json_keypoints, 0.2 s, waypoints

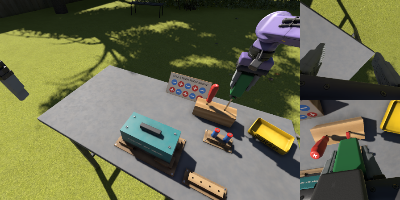R 572 -342 226, -1 1 -100, -41 -91 0, 46. L 394 436 308, 0 0 -100, 0 100 0, 94. Base. Head 3 45. Camera 131 4 570, 70 3 -71, 5 -100 0
{"right": {"points": [572.8, -342.9, 346.4, 585.4, -312.0, 226.4, 558.5, -372.4, 226.3]}, "left": {"points": [393.6, 435.7, 428.1, 393.5, 492.7, 308.1, 393.5, 378.7, 308.1]}, "base": [0.0, 0.0, 0.000], "head": [0.048, 0.793]}

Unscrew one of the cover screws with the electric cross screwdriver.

{"right": {"points": [573.1, -343.0, 368.2, 583.5, -316.6, 248.3, 560.7, -367.9, 248.2]}, "left": {"points": [393.4, 435.8, 427.9, 393.4, 492.8, 307.9, 393.4, 378.8, 307.9]}}
